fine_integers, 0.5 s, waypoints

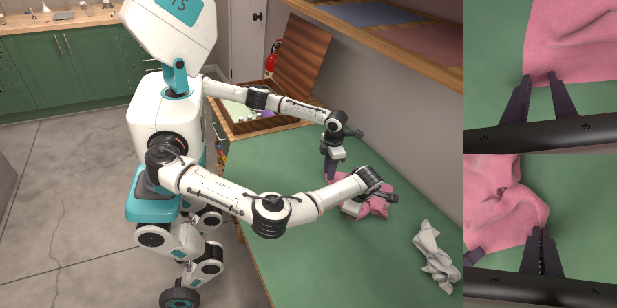R 624 -208 27, 14 32 -94, -54 -77 -34, 3. L 626 -15 15, 12 1 -99, 4 -100 0, 30. Base. Camera 215 -790 812, 2 75 -66, 100 -4 -1
62416,-20766,2662,-26669,8190,-527,289,62634,-1489,1484,-31318,-588,-1929,3024,0,0,0

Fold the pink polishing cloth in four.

62448,-20789,2609,-26668,8191,-517,555,62633,-1500,1184,-31318,-588,-1929,2477,-5,0,0
